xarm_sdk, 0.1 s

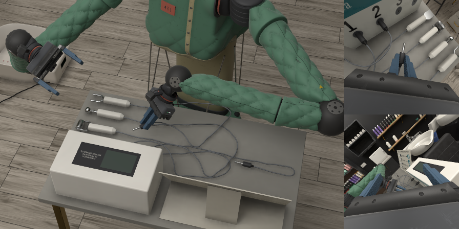R 718 -110 330, 20 97 -12, 88 -23 -42, 110. L 600 89 80, 47 -37 -80, -61 -79 0, 14. Camera 1683 736 1595, -58 -29 -76, -44 90 -1
right.set_servo_cartesian([717.5, -110.3, 330.0, -106.0, -64.1, 3.1])
right.set_gripper_position(850)
left.set_servo_cartesian([600.4, 89.4, 79.7, 179.7, -37.0, -37.7])
left.set_gripper_position(107)

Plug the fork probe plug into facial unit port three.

right.set_servo_cartesian([717.1, -110.8, 329.7, -105.8, -64.1, 3.0])
left.set_servo_cartesian([624.3, 55.8, 77.2, 180.2, -37.1, -27.5])
left.set_gripper_position(0)
